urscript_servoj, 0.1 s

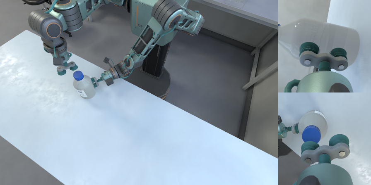R joints 126 -14 11 32 26 -87 105, 703 -84 1113, 9 3 -100, 91 -40 7, 40. L joints 128 -11 21 105 -14 61 66, 645 -50 963, 87 -49 -8, -7 4 -100, 0. Torso joints 575. Camera 887 325 1589, -45 -20 -87, -49 87 5
servoj([2.2005, -0.2434, 0.1939, 0.5518, 0.4527, -1.5266, 1.8379]) # right
rq_move(0) # right
servoj([2.2272, -0.1888, 0.3740, 1.8366, -0.2527, 1.0592, 1.1491]) # left
rq_move(255) # left
set_torso([0.575])

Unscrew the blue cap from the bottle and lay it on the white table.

servoj([2.1392, -0.2673, 0.1540, 0.5037, 0.4292, -1.5642, 1.8601]) # right
rq_move(255) # right
servoj([2.2288, -0.1893, 0.3728, 1.8392, -0.2582, 1.0620, 1.1486]) # left
